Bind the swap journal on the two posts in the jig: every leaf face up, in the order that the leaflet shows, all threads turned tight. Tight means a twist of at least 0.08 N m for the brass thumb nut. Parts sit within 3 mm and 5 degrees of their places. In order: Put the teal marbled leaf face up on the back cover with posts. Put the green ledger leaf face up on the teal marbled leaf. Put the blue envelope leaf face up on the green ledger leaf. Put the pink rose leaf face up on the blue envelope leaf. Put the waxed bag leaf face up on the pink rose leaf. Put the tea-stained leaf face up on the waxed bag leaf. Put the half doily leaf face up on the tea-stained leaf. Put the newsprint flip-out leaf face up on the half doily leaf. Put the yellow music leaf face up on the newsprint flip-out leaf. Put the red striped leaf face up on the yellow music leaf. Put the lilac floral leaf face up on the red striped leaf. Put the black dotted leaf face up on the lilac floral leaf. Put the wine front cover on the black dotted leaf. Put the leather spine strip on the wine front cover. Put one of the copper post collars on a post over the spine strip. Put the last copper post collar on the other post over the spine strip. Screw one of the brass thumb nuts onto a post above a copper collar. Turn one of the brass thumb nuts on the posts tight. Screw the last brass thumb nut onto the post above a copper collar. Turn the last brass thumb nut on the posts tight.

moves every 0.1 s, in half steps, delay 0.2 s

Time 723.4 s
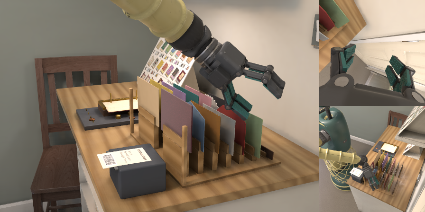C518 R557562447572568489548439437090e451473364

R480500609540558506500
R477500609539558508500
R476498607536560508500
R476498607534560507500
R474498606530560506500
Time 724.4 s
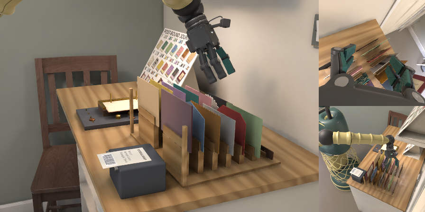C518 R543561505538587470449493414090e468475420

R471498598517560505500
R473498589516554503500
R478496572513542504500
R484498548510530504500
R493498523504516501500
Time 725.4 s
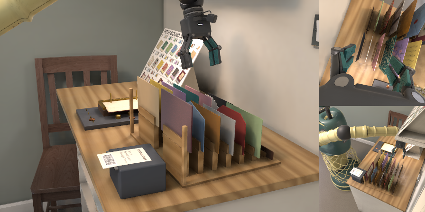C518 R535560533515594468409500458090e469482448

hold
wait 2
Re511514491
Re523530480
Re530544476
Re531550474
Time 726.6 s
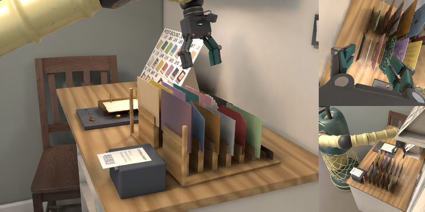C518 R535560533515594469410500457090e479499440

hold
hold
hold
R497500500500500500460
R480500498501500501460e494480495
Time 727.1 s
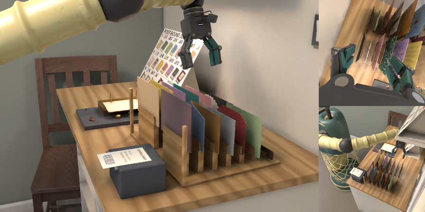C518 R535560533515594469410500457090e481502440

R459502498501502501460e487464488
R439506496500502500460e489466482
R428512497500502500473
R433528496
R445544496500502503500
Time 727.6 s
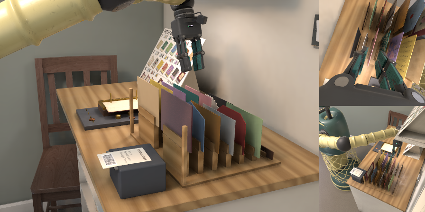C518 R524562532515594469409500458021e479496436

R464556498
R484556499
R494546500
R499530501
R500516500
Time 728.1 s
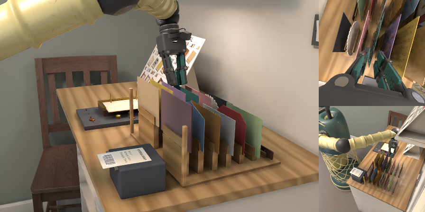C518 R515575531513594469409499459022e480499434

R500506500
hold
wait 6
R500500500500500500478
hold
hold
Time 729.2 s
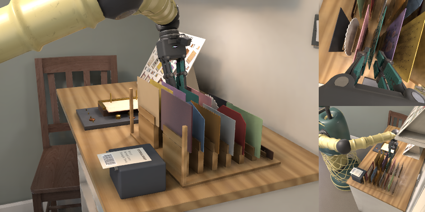C518 R515577531513594469409499459022e481500434

hold
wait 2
R499492501
R497478500
R497464500
R499458499
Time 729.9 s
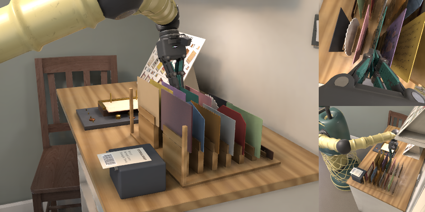C518 R515575531513594469409499459001e480499434

R496450502501498501500e494486492
R488436508506492503500
R476438511516484503500
R463456517524474506500
R454476521530466506500
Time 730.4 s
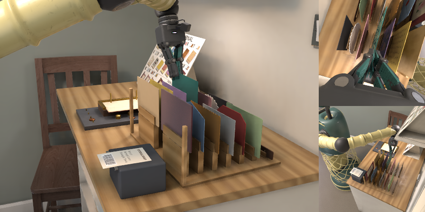C518 R514562533514595473411500455001e478494430

R453486525533464505500
R452490527533464505500
R450494525533464503500
R452496527534464501500
R450500525534464498500e514548445
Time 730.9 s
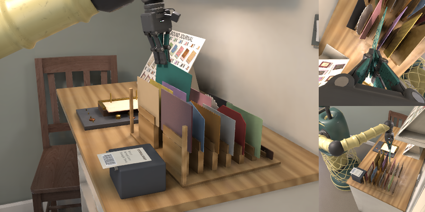C518 R501556539513599504428512432001e480498415

R450504525534466495500e514552448
R452510527535466494500
R452512527535466491500
R450518525535466488500
R450520525536468487500
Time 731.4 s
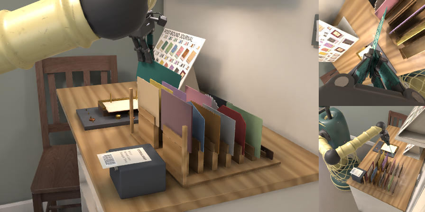C518 R488557546510592538453538420001e484510402

R452524527535468485500
R452528527536470484500
R452532527536470481500e510580471
R452534524536472481500
R450540525537474480500
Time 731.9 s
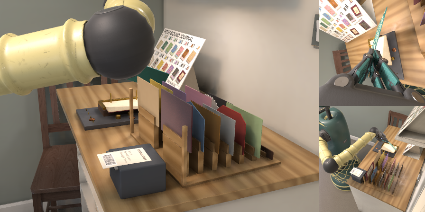C518 R475563552507574567483567428001e486527394

R452544524536476478500
R456550522533478479500
R463552517527484482500
R474548511518490489500
R488534505510494495500
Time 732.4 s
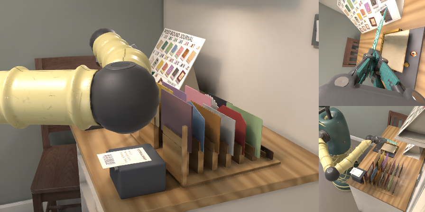C518 R463574558501549587512586451001e487550391

hold
R499506501
hold
hold
hold
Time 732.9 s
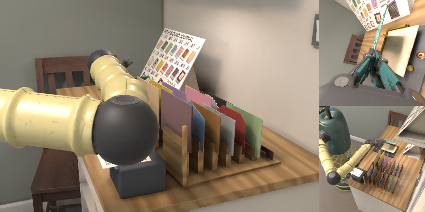C518 R460579560500543590516589457001e487556390

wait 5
R506498514
R514498526500502500500
R520500537
R520500537501504499500
R517500532
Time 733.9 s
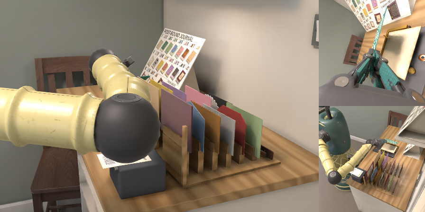C518 R462579563500544590516589457001e488556395

R510500522
R506498511
hold
hold
hold
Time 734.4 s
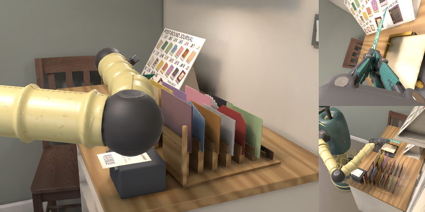C518 R466579569502543590516589457001e489556400

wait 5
R499500486
R500500467
R499500453
R500500452500500503500
R499500462
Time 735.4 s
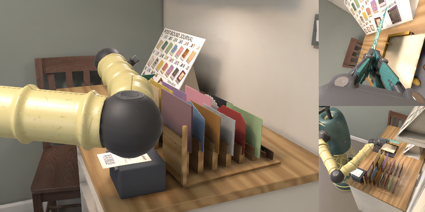C518 R466579565502543590516589457001e488556393

R499500475
R498502487
hold
R500500500
hold
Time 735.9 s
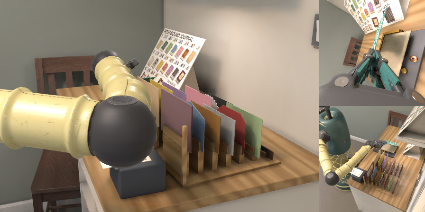C518 R465580557501543590515589457001e486555387

hold
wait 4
R493508499
R484514497
R481518494
R484518494
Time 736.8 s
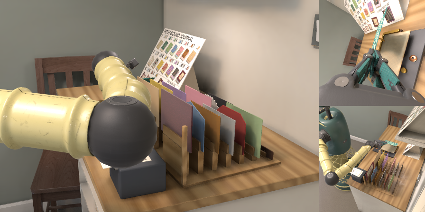C518 R464581557501543590515589457001e486557387

R490520496
R496520499
R497518500
R500514500
R500508500
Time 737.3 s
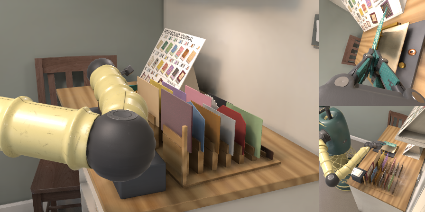C518 R462586556501543590515589457001e486562386

hold
hold
hold
R499512501
R499524501
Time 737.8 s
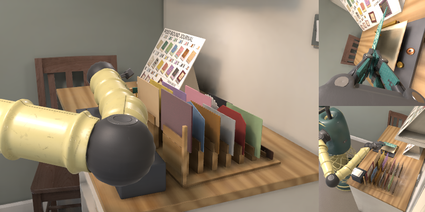C518 R462587556501543590515589457001e485563386

R500528500
R501524501499500499510
R499516501499500499507
R499506501
hold
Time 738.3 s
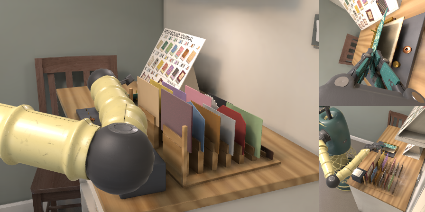C518 R461593556502543590515589457016e485567386

R500498497
R499490477
R499478456
R500468441e483470441
R502460435497500503505
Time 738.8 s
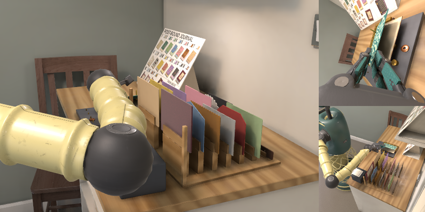C518 R462591551502543590515589457013e484565381

R517444445489506509500
R535426459479512514510
R547416472473516518500e496370496
R554412476467520521505e495378509
R560414476464522522500
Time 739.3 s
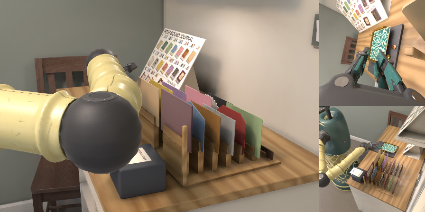C518 R468575538504554584504584445023e481542370

R567418474464524522507
R572424474466526520500
R576434472464528519509
R582444469464530516500e495430536
R586454467465532515509e496440540
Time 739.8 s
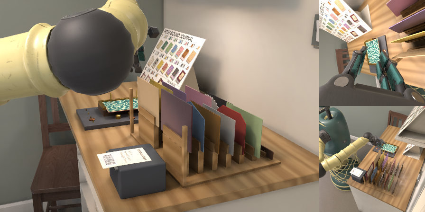C518 R487555530508579561475561425045e478516375

R593466466465532512500
R597476464465532512509
R599488462465534509500
R601496462468534506509
R601504462469532504500e504474555
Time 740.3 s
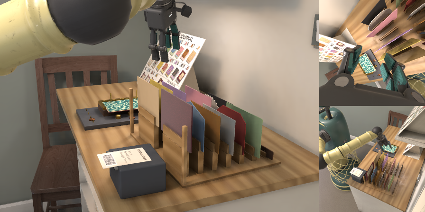C518 R512547520511595531446531422063e477502386

R603512461469532502507e507484558
R600520464470530500500
R600524464472528499504
R597530464474528496500
R599536462474528496504
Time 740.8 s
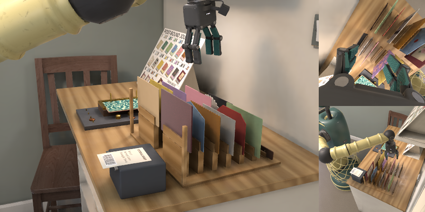C518 R539551510512599502426510434082e479498401

R597538464476526494500
R596540465476524494500
R586540467477522493500
R578538471480520493503
R560528479484514494500
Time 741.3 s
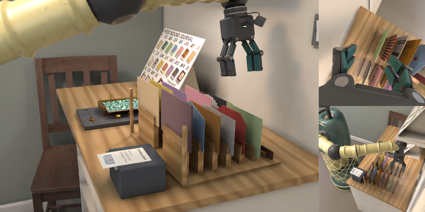C518 R564561501513597478413500451086e482502418

R542520487488510495500
R521510492
hold
R500498500
hold
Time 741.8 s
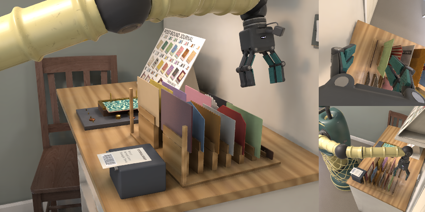C518 R574565497513594469409499459089e483506427

hold
hold
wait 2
R500500503
hold
hold
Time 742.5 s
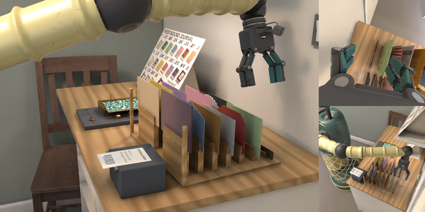C518 R574565497514594469409499458089e483506427

hold
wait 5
R479500500500500500460
R456504501500500500460
R436506502500500500460e496486456
R427514504499500501460e496490453
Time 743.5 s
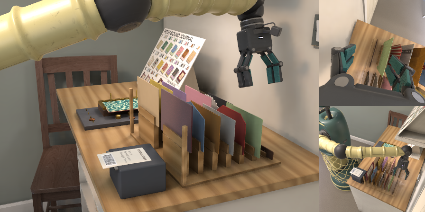C518 R568566497514594469409500458064e483504424

R435534503499500501470
R449550503
R469558502
R487556502
R497546500
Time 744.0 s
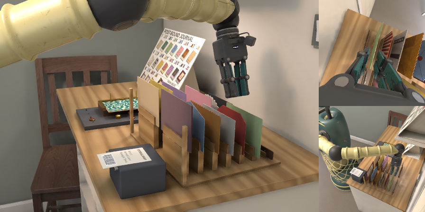C518 R554575498514594468409499458022e483505415

R499534501
R500516500
hold
hold
hold
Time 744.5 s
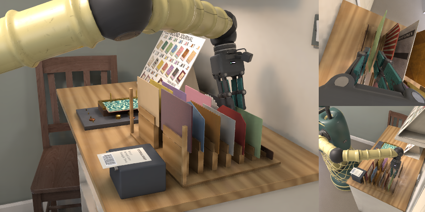C518 R554583498513594468409499459022e484508415

hold
hold
R499500501
hold
hold
R500500500500500500478
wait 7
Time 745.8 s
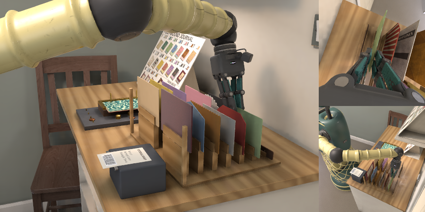C518 R554583498513594468409499459001e484508415

R500492500
R499476501
R499462501
R499456501
R497446503
R493428505501498501500
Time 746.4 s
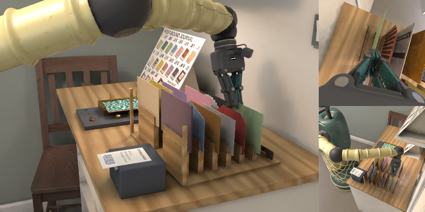C518 R554578498513594468409499458001e483505415

R481412512507492501500
R464406522514484502500
R445412534520478505500e485476460
R433424544527472506500e488484451
R425438551532466507500e489490447
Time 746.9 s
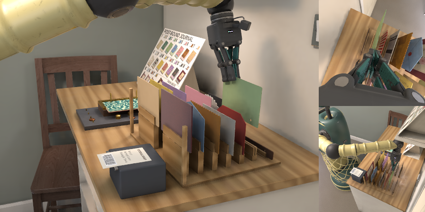C518 R549557502515596477413501451001e479496410

R416444554534464504500e490496445
R415454555536464502500e494508446
R416464554534462501500e497518446
R416476554534462498500e502526453
R417488557535464497500
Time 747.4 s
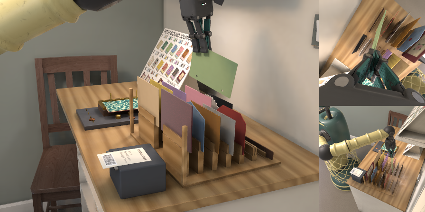C518 R528541515514599510432517429001e477495396

R415500555537464495500
R416512554536466492500
R416522554536466490500
R415532555536466487500
R417542557536468484500e517572475
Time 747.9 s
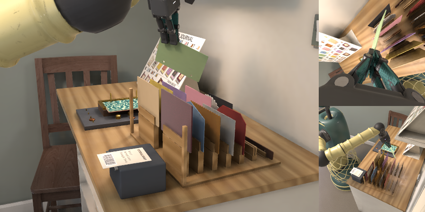C518 R505540530511589544459544420001e478505386

R418552555536470484500
R421562552536472484500
R423568549535474483500
R425574548533476481500
R429578546532478480500e517592508
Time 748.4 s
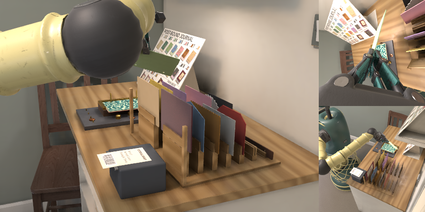C518 R483553544507569572488572432001e482523382

R434582543530480481500
R441584536528484484500
R453572528519488488500
R471558517512492492500
R486538509507496495500
